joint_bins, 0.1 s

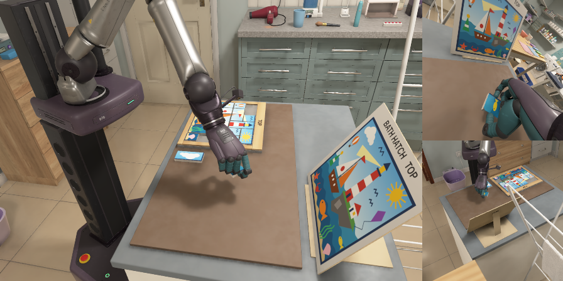R joints -36 45 -36 107 50 5 -12, 584 30 51, -1 1 -100, 93 -37 -1, 23, tips 17 21 107, 17 72 108, 6 45 63, -10 42 56, -22 41 51. Torso joints 718. Camera 883 -476 579, -48 66 -58, 83 55 -5

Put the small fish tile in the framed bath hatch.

101 139 109 134 118 141 168 19 128 128 128 128 128 128 128 128 128 128 128 128 128 128 128 128
